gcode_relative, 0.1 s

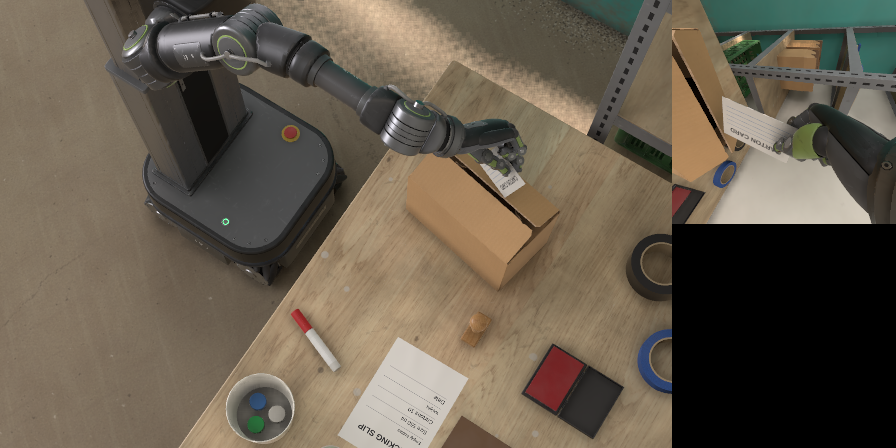R 697 -27 332, 71 -14 -69, 19 98 -1, 0, tips 20 47 112, 26 61 112, 5 59 115, -12 46 64, -26 44 58. Camera 901 -708 2008, -21 25 -94, 83 56 -4

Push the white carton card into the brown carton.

G91 G1 X0.3 Y-2.2 Z-0.8 A0.1 B-1.0 C2.0 S0.0
